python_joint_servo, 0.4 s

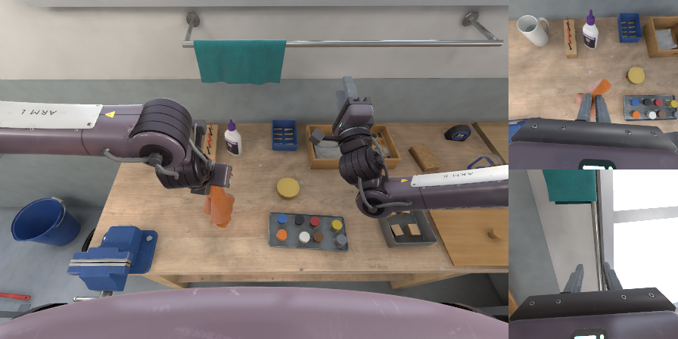R joints 84 51 -135 112 83 -44 -40, 602 -220 383, 99 0 17, -17 0 99, 36. L joints 93 41 -101 129 -75 -31 167, 435 99 247, 46 -8 -88, -16 -99 0, 8. Torso joints 920. Base. Head 0 56. Camera 127 -1 738, 56 0 -83, 0 -100 0
right.servo_j([1.472, 0.889, -2.348, 1.950, 1.443, -0.761, -0.696])
right.gripper.move(0.036)
left.servo_j([1.628, 0.710, -1.765, 2.254, -1.309, -0.548, 2.912])
left.gripper.move(0.008)
torso.move(0.920)
base.move(0.000, 0.000, 0.000)
head.move(-0.001, 0.978)

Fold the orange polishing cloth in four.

right.servo_j([1.470, 0.887, -2.348, 1.946, 1.442, -0.762, -0.693])
left.servo_j([1.630, 0.778, -1.801, 2.352, -1.297, -0.585, 2.917])
left.gripper.move(0.006)
